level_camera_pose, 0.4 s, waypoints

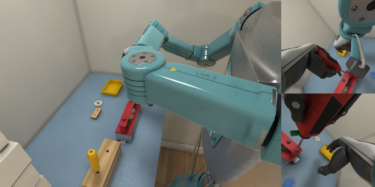R -32 483 743, 0 100 0, -99 0 17, 69, tips 15 4 124, 24 89 125, 6 89 125. L -36 391 649, -5 100 2, 82 5 -57, 36, tips 15 -19 124, 24 -69 126, 6 -69 125. Base. Camera 657, 0 63 77, 100 0 0
R492621436500600500401500517069t500500500i500500500m500500500 L491598412495600502582505443036t500500500i500500500m500500500 B500500500

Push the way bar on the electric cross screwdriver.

R492621436500600500401500517070 L491599412495600502582505443021t502469491i498519494m499518492
